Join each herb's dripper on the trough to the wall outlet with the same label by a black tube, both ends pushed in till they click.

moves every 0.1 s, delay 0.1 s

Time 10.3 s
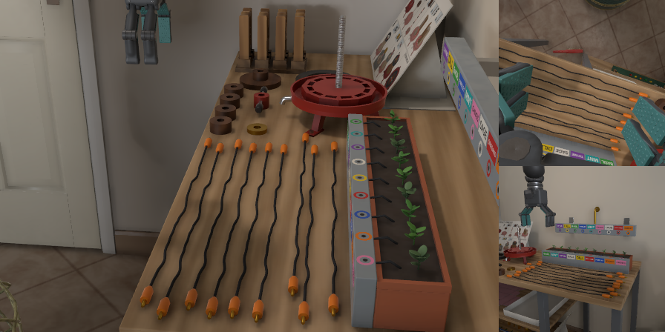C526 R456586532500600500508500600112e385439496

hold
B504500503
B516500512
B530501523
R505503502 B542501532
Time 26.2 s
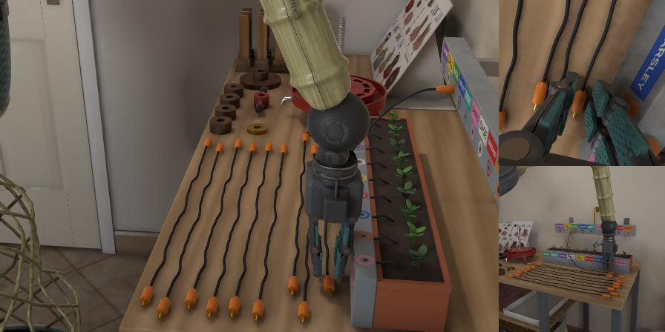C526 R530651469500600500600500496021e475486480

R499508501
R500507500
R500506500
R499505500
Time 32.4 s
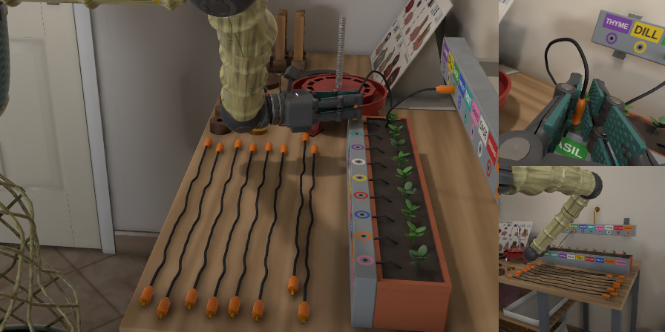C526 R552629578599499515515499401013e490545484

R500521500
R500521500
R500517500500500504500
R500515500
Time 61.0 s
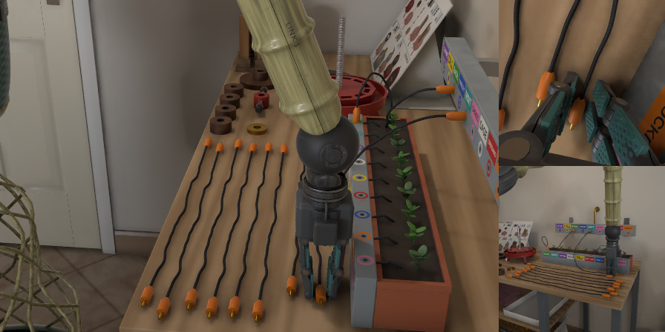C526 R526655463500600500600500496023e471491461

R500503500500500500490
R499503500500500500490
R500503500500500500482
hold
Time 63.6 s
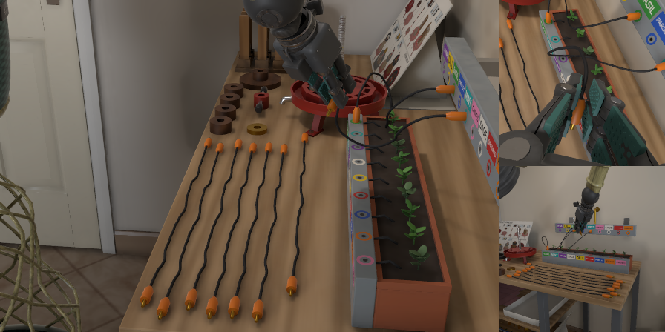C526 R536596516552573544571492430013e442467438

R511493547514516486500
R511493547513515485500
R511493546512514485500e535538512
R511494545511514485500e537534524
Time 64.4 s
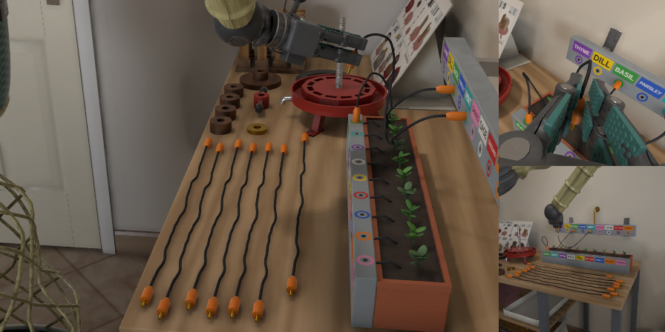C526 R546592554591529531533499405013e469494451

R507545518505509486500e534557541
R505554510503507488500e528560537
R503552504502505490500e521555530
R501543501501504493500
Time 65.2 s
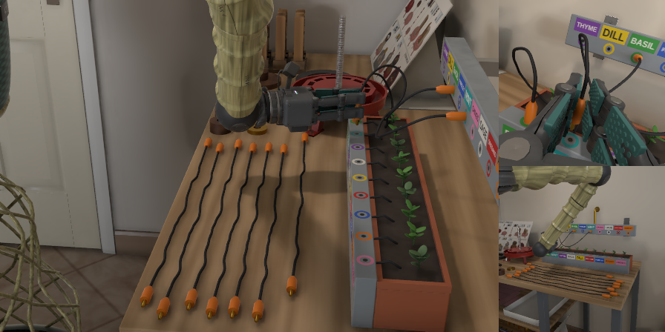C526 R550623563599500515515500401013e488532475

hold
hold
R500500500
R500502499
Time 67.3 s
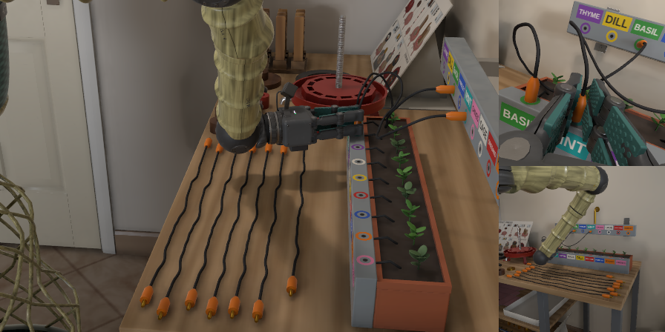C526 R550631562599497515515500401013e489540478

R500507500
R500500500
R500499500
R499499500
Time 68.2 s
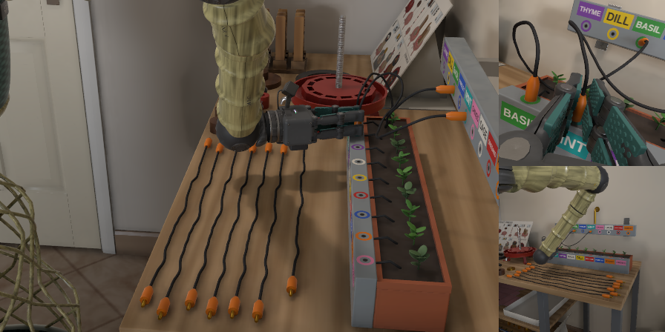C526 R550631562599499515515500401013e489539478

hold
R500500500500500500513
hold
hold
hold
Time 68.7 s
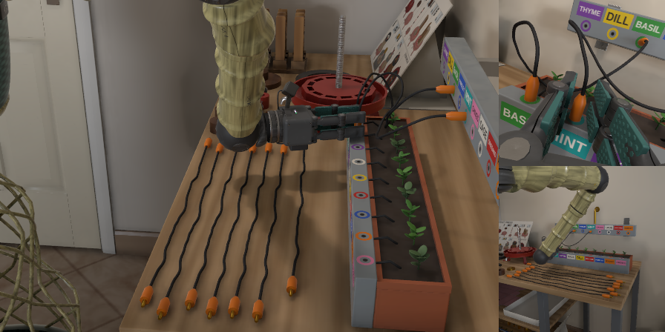C526 R550631562599499515515500401026e489539478

R495499500
R484498498500500501500
R474492496499500503500
R467480494498500509500
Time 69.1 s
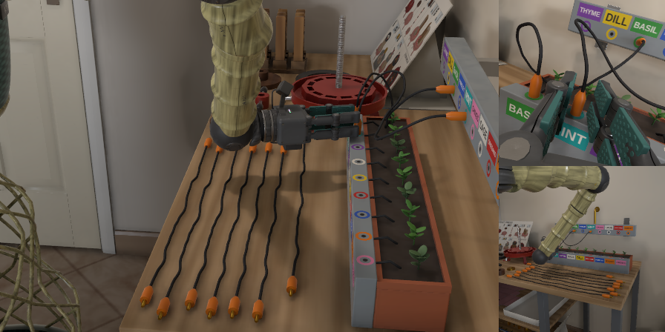C526 R546631561599500515515500401026e489538477

R468468494497500516504e489454476
R477460496497500521500e484441474
R485458496496499524500
R489462492496497524500
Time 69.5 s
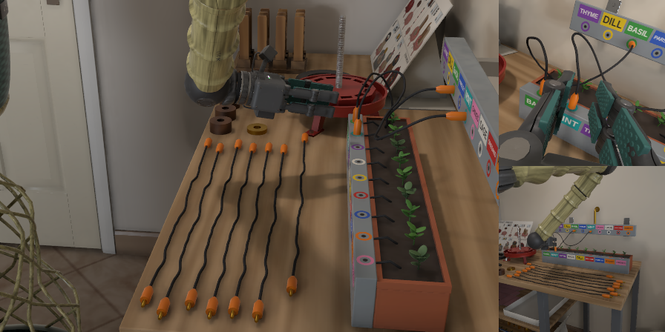C526 R534617559596525515515499401030e484521467

R489470484496494522504
R490480474495490520500
R491490467495486518500
R492496463495484516500
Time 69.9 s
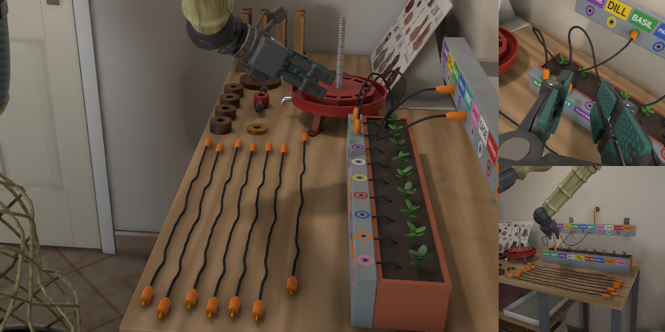C526 R530606551581554522527499404034e471498451

R492499461495483514503e461467466
R492501462495483513500
R492501463494484513500
R493500463492484512500
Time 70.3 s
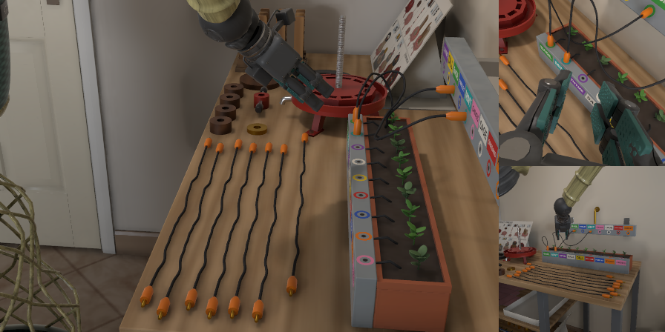C526 R526606535562570535550500413037e455485436

R493500462491484512500
R493500461491484511500
R493499458489483511504
R492500452487481512500
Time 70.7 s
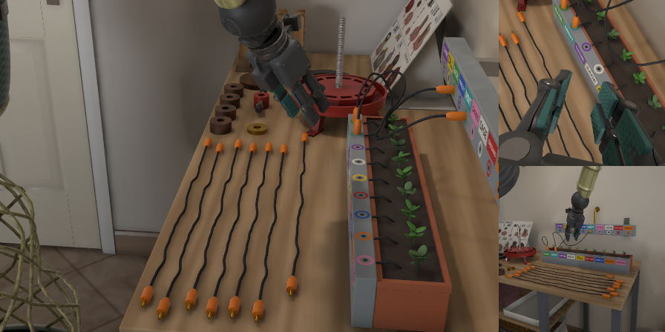C526 R522606518541583539569500428037e446464446

R491500447485479512500e498469566
R490500441482477512500e503480560
R489505436480475511504
R490515437479475509500
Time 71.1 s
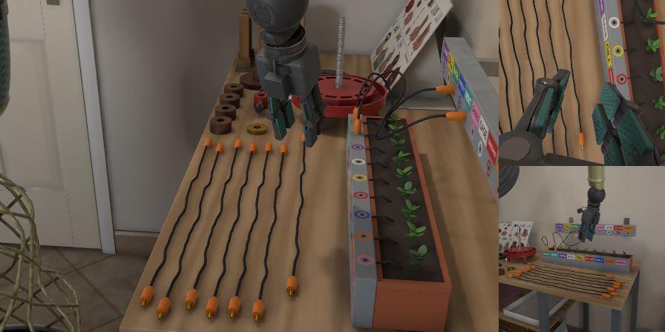C526 R518606495515595528589499454044e444451470

R491529445481478507500
R493543456484482505500
R495550467487487503500
R497547478491491501500
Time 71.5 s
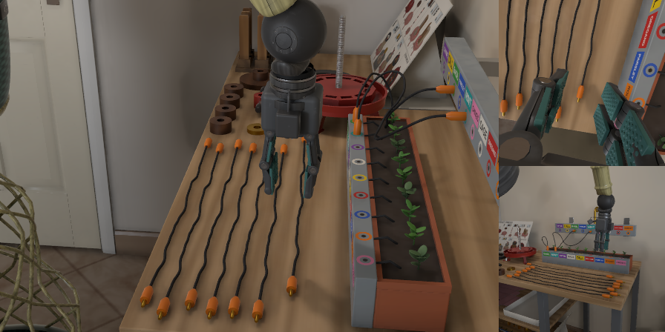C526 R514621474501600506598500482045e454457483

R498535488495495500500
R498517495
R499504499499499500500
hold
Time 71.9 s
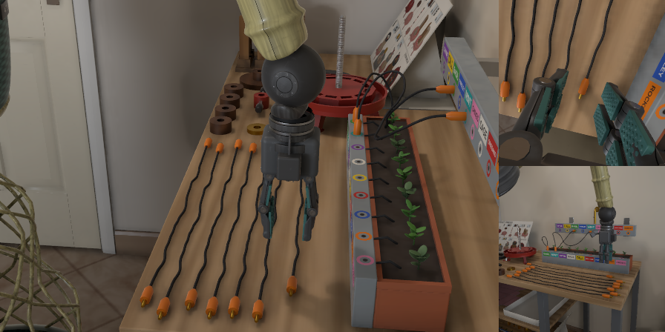C526 R514633469500600500599500489045e463467485

hold
R503516499499501500487
R506533499499501500479
R506541499
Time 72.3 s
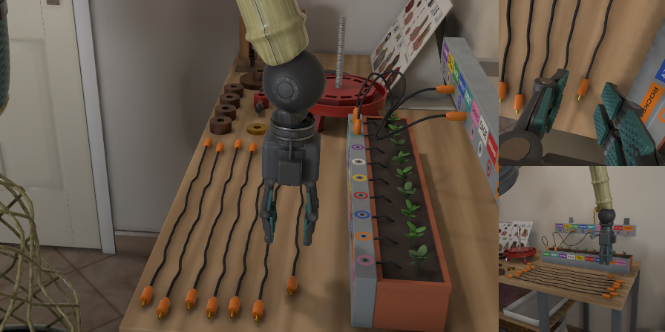C526 R514637469500600499599500489037e465469486

R504539500500501499500
R502529500
R500519501
R499512501
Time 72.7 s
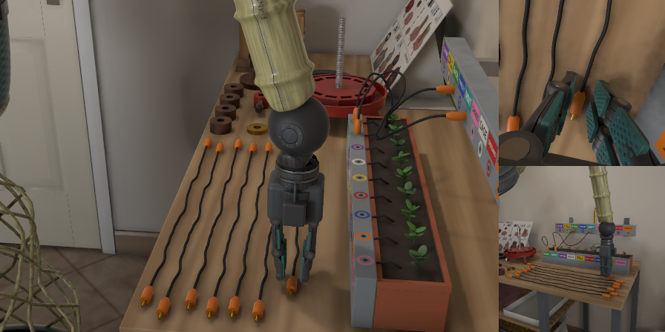C526 R516652468500600499599500488024e473482484

R499509500
R500506500
R500504500
R500502501500500500490
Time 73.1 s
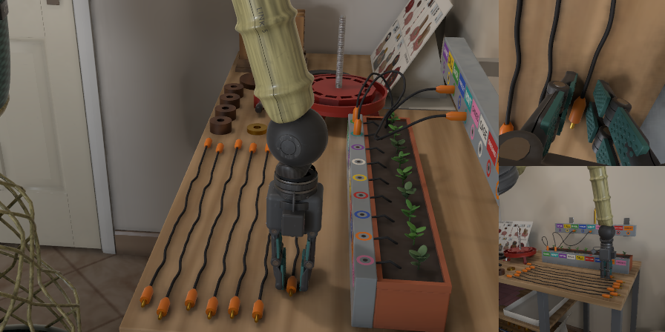C526 R516655468500600499599499488024e475486483

R500502501500500500490
R500502500500500500480
hold
hold
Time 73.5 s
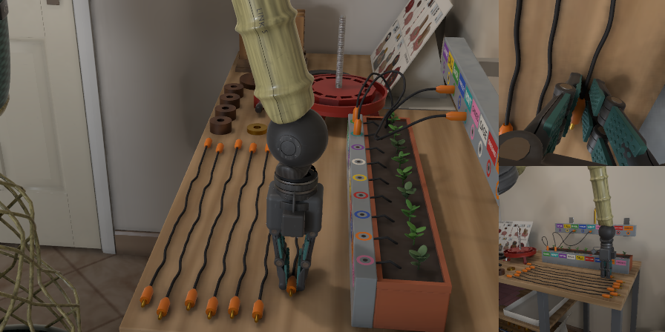C526 R516656469500600500599500488013e475486483

hold
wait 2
R501486501500499500500e493488500
R502468502500497500500e486474503
R503449503500496500500e478461507
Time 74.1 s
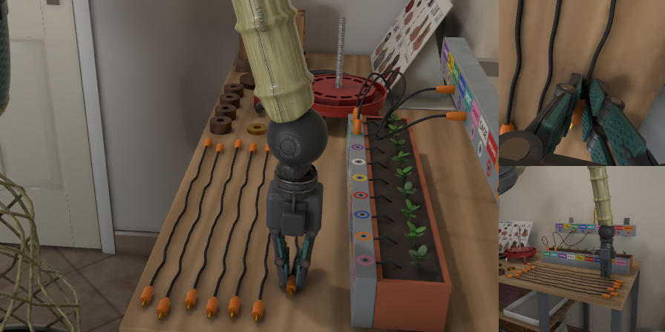C526 R516654469501600500599499488013e474484483

R503438505500495500500e472456509
R505435506500493501500e469455510
R508436507499491501500e469459510
R512437510500487501500e469463508
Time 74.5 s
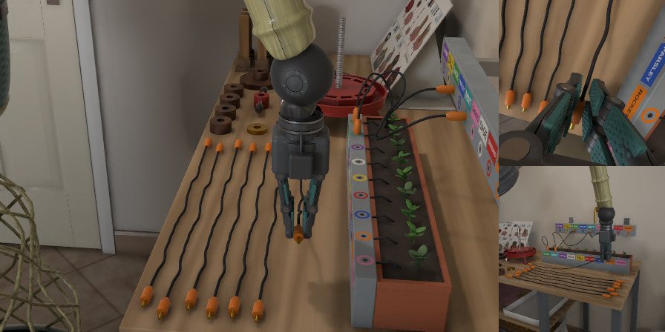C526 R518629470501600500600499496013e462466486

R516440514500482501500e472469505
R522450519500475501500e480480500
R527464523500469500500
R530480525500466500500
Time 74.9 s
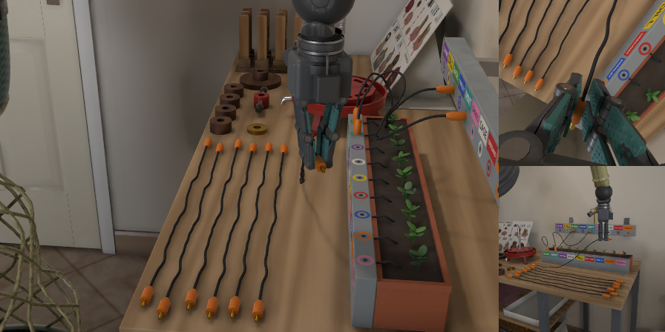C526 R525604476500600499597500523013e451453488

R530489525500466500500
R529493525501466500500
R529493526501466500500
R530494525500466500500
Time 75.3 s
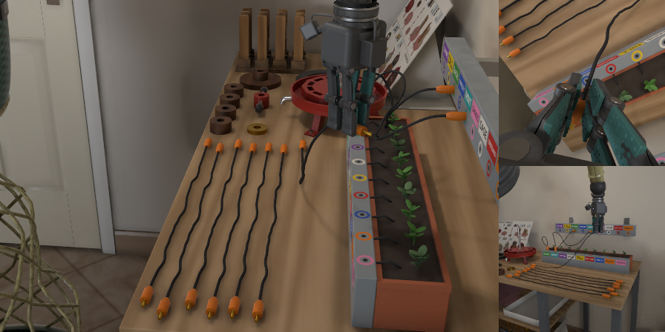C526 R538598487500600500573500568013e452455485

R533496524500467500500
R542505518501469500500
R550514510501473500500e530541487
R547519501501481499500e529542490
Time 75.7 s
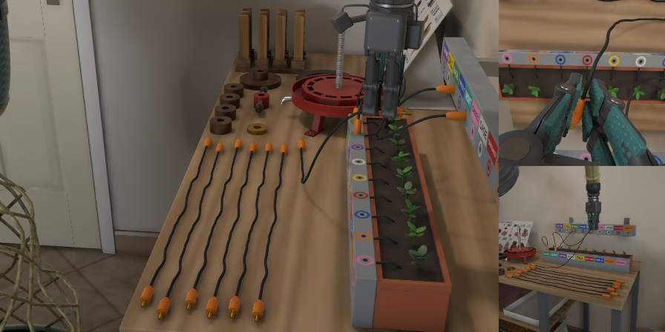C526 R553596497500600500532501595013e460464482

R538518496500489499500e523535495
R525513497500495499500
R516508499500497499500
R507504499
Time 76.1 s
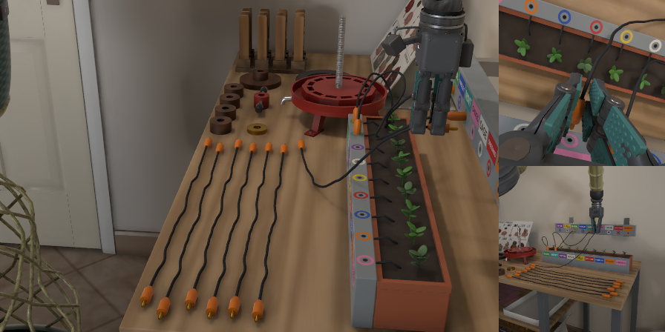C526 R570604496499600500512500599013e471480479

R502501499500500499500
hold
hold
hold
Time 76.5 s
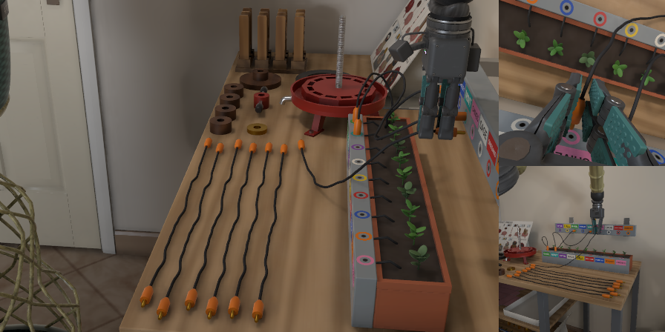C526 R572605496500600500511500599013e472482479

hold
hold
R504500501
R508500502
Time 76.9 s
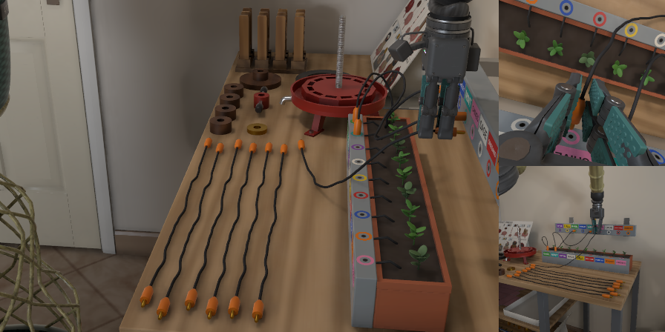C526 R572605496500600500511500599013e472482479

R508500501
R506500500
R506499500
R507498500
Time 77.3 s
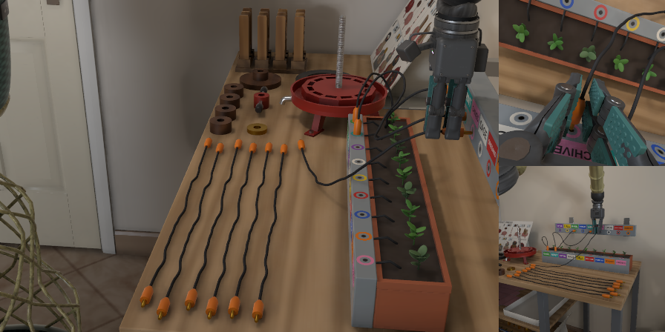C526 R575605496500600500511500599013e473484480

R506500500
hold
hold
R505500499
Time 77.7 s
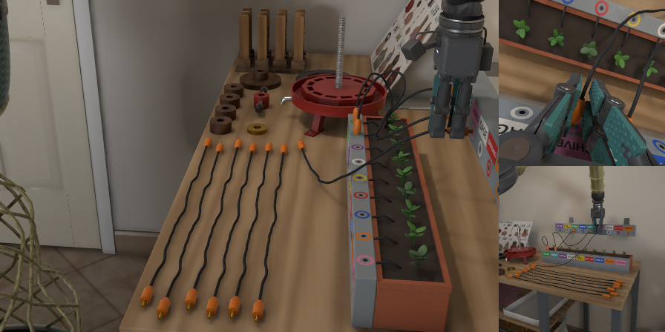C526 R576605496500600500511500599013e474486480

R509500499
R512500499
R514501498
R515501498
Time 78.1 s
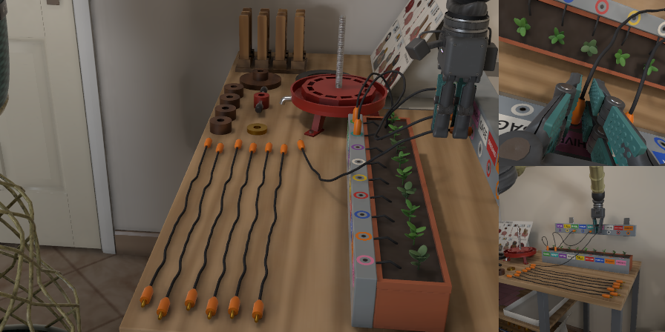C526 R578605496499600500511500599013e475488480

R513501498
hold
hold
R507500499
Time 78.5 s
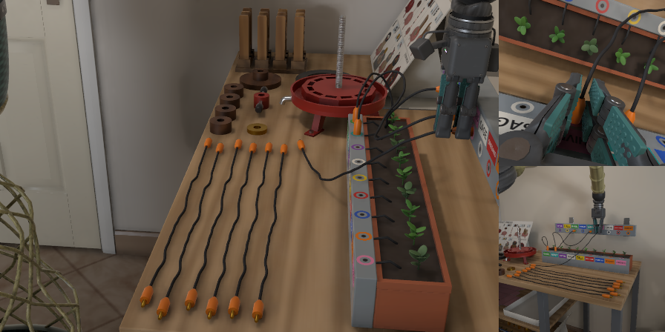C526 R579605496497600500511500599013e476490481

R503500499
R502500499
R502500500
hold
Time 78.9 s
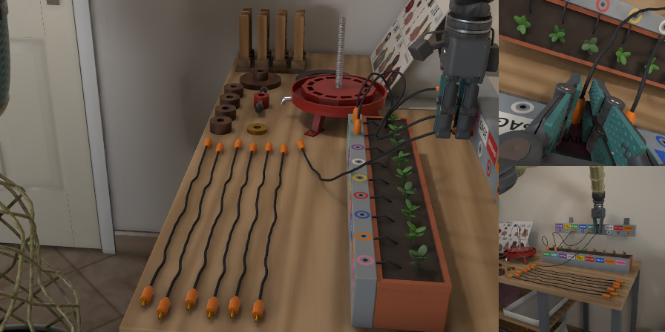C526 R579605496499600500511500599013e476488480

hold
R500500500500500500500
hold
hold
hold
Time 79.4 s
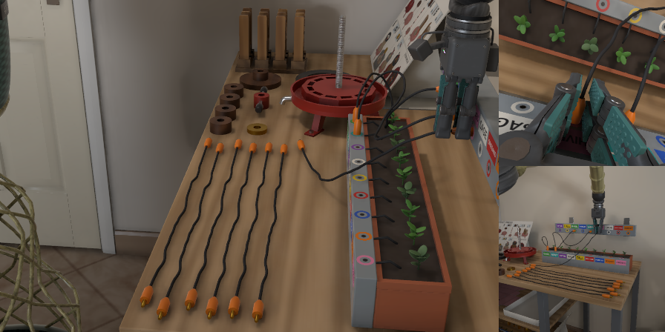C526 R578605496499600500511500599013e475488480

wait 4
R500500500500500500513
hold
hold
R499499501
